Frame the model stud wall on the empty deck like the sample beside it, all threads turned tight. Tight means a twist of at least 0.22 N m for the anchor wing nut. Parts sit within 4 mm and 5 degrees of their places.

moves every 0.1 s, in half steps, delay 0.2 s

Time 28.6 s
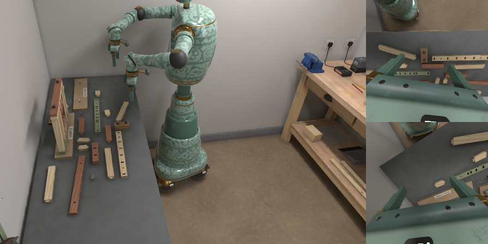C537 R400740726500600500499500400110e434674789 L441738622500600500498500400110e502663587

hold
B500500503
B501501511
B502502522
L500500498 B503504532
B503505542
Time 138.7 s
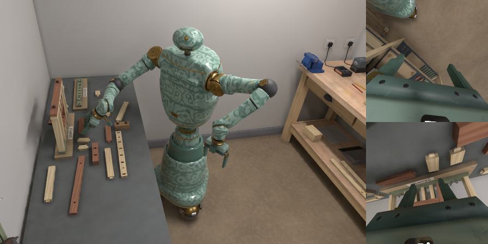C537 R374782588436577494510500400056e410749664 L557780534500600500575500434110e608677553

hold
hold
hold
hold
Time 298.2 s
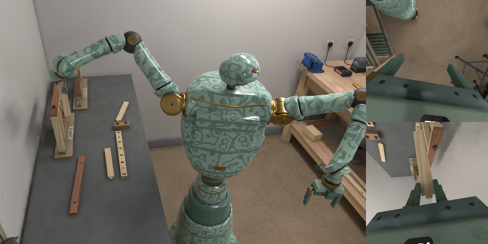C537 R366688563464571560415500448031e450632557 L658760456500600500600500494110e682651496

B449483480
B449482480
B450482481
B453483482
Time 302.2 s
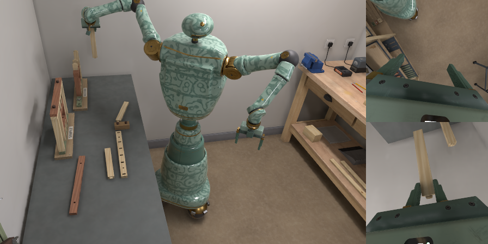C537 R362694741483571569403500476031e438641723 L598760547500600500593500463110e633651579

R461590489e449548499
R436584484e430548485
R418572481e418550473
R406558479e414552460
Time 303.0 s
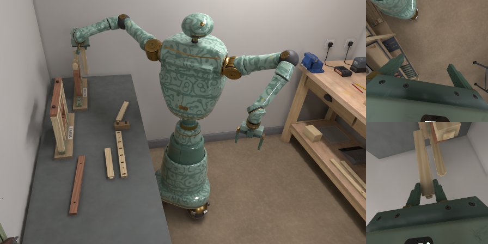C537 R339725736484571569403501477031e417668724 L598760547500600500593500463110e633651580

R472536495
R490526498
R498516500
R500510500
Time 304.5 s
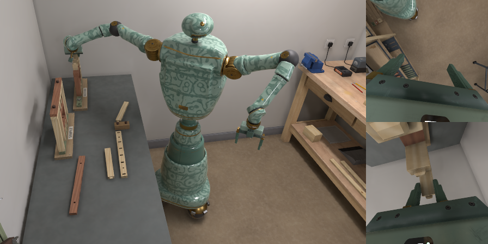C537 R329736732483571569403500477031e406677714 L598760547500600500593500463110e633651579

R502512488
R501512492
R501512496
R500514498500498502500
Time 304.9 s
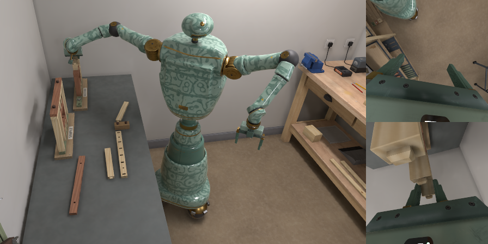C537 R330738729484571568403500477031e405677713 L598760547500600500593500463110e633651579

R500514500
R500512502500500500500
R500512500
R500508500
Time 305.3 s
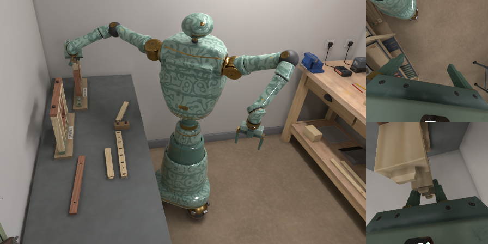C537 R330741729483571568403500476031e405678713 L598760547500600500593500463110e633651579

hold
hold
hold
R500500500500500500500
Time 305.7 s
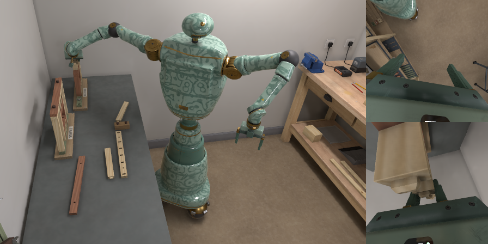C537 R330743729483571568403500476031e404678712 L598760547500600500593500463110e633651579

hold
hold
R500500502
R500500500
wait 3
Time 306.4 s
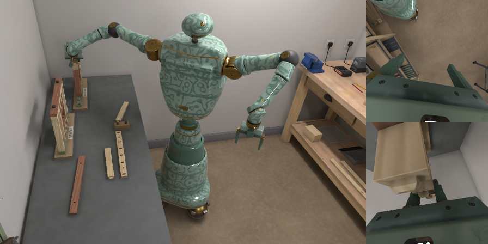C537 R330743729483571568403500476031e404678712 L598760547500600500593500463110e633651579

R500500500500500500513
hold
hold
hold
R502498502
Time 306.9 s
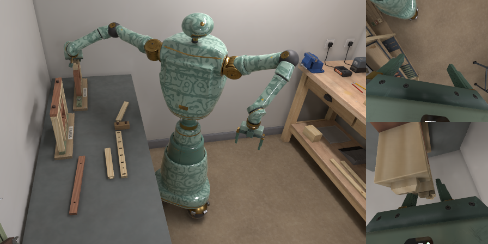C537 R330743728483571568403500476044e404678712 L598760547500600500593500463110e633651579

R500492502
R500484500498500500500
R500468500
R503452494498498500512
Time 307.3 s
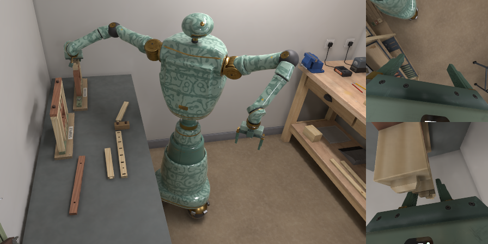C537 R330742729483571568403500476044e404678712 L598760547500600500593500463110e633651579

R512442478500486500500
R524440458498472500500
R538454434496458499500e548472547
R548472415496448497500e552480548
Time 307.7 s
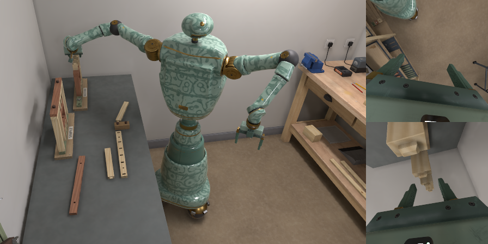C537 R331733726480572567404500472056e407674715 L598760547500600500593500463110e633651579

R549492411496442497500e549488543
R544504415496440497500e544498538
R541514418497440495500e537508533
R541518422497440495500e535514531
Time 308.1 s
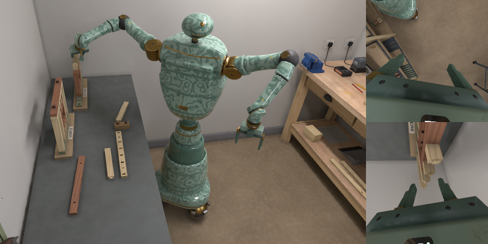C537 R340726710458573554421499439056e418669725 L598760547500600500593500463110e633651579

R540522424497440493500e531520528
R538524428497438493500
R537526430497438493500
R539528432497440493500
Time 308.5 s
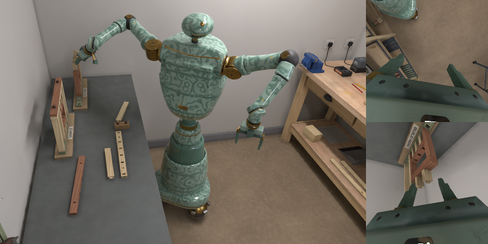C537 R349729693442575530455500411056e426672732 L598760547500600500593500463110e633651579

R539528432497440493500e523526518
R538528434499440496500e521526516
R538528436499440496500e516520511
R540528436501440494500e507514505
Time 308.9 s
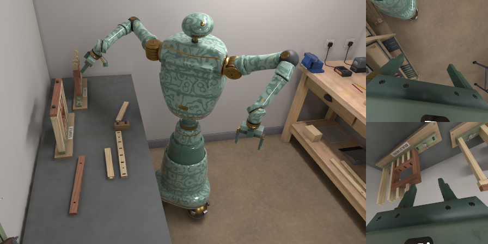C537 R357734678438578501498500400056e431676736 L598760547500600500593500463110e633651579

R540528436501440494500e500510502
R542532438501440494500e492506497
R541532440503440496500e487502494
R541534440503440496500e478500488
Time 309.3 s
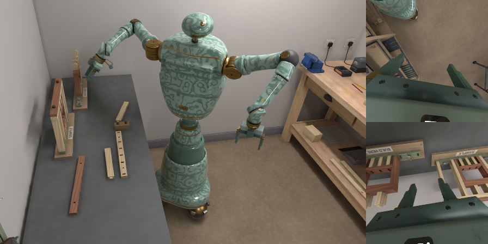C537 R365741664446580475542500409056e433680738 L598760547500600500593500463110e633651579

R544536439503440494500e469500482
R546538439505440497500e462502477
R546540439504440499500e456506472
R547544442505440497500e452514465
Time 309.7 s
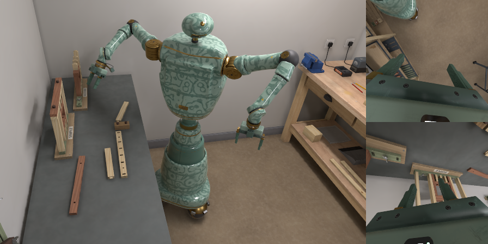C537 R374748651464582456577500436056e428680735 L598760547500600500593500463110e633651579

R548548440505438497500
R550554438504438499500
R552564436504440501500
R552572436504444501500
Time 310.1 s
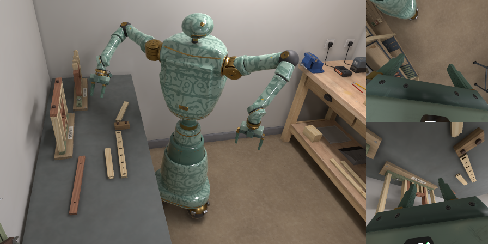C537 R384758637488584448597500477056e417682727 L598760547500600500593500463110e633651580

R551578434504454501500
R546576439504468501500
R535556454502484500500
R521532471
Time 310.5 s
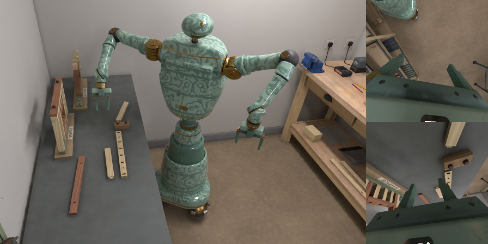C537 R395773623509586450599500517056e403687711 L598760547500600500593500463110e633651580

R510514488
hold
hold
hold
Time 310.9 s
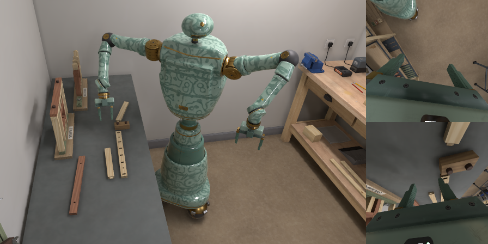C537 R401782616512586451597500524056e397690700 L598760547500600500593500463110e633651580

hold
hold
R500498502
hold
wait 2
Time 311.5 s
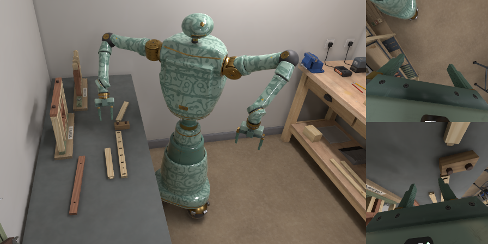C537 R401782616512586451597500524056e397690700 L598760547500600500593500463110e633651580

B497501495
B490504482
B480508465
B471511450
B466514440
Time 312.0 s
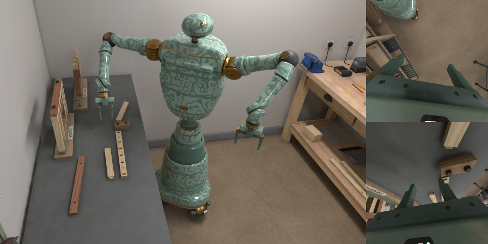C537 R401782619511586451598500522056e399690705 L597760547500600501592500461110e633651579

B463515435
B463515435
B466514440
B472511451
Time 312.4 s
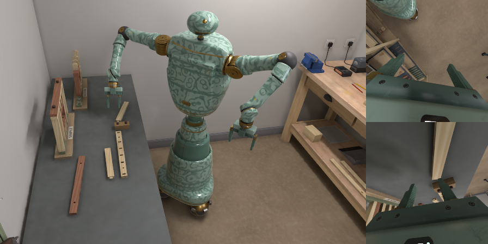C537 R407782653503586450600500505056e420690737 L588759548500600500584500446110e629651573

B481508465
B490504483
hold
hold
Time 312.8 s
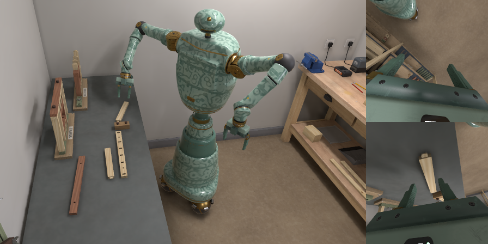C537 R418782681495586449599500490056e442690762 L581759550500600500575500434110e624651568

hold
hold
hold
hold
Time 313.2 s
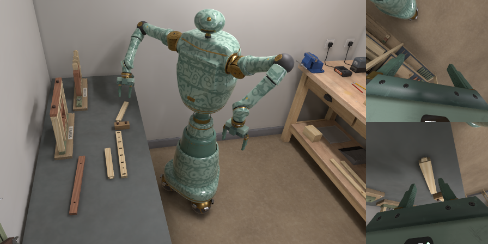C537 R418782682495586450599500489056e443690763 L580760549500600500575500434110e624651568

hold
R502514500
R504532501
R506546503
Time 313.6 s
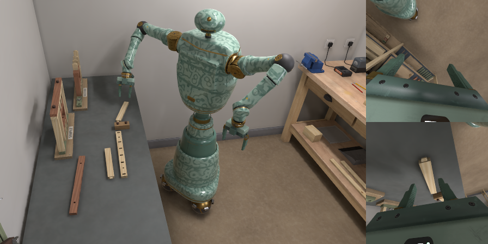C537 R418782682495586450599500489056e443690763 L580760549500600500575500434110e624651568

R506554503
R504548503500498500500
R502534500
R502518500
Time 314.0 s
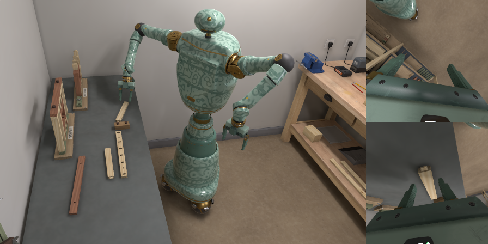C537 R419791682495586450599500489056e439692758 L580760550500600500575500434110e624651568

R500510502
hold
R500500500
hold
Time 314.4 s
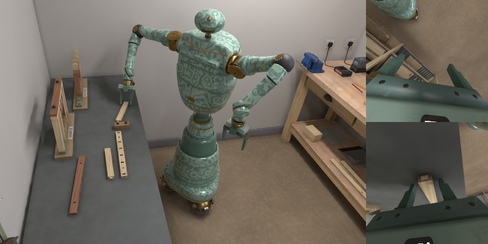C537 R419797682495586450600500490056e437694755 L580760550500600500575500434110e624651568

R500498500500500500460
R500498500500500500460
R500500500500500500460
R500500500500500500490
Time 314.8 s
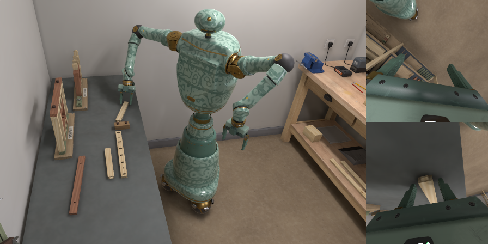C537 R419797682495586450600500490042e437694755 L580760550500600500575500434110e624651568

R500500502500500500490
R500500502500500500490
hold
hold
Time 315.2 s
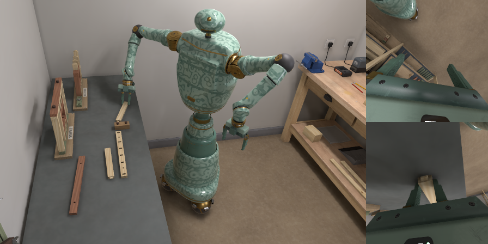C537 R419797682495586450600500490031e437694755 L580760550500600500575500434110e624651568

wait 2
R500492500
R500482500500502500500
R500464500504508501500
R500450500508516499500
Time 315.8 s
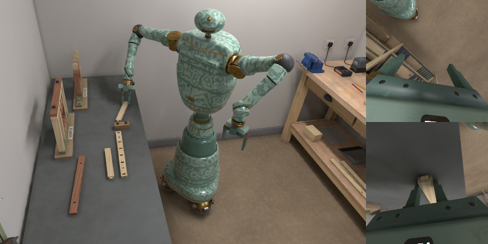C537 R419796682495586450599500490031e437694755 L580760550500600500575500434110e624651568

R499442504517530495500
R497438506524544492500
R495442505526552491500
R495448505526552489500
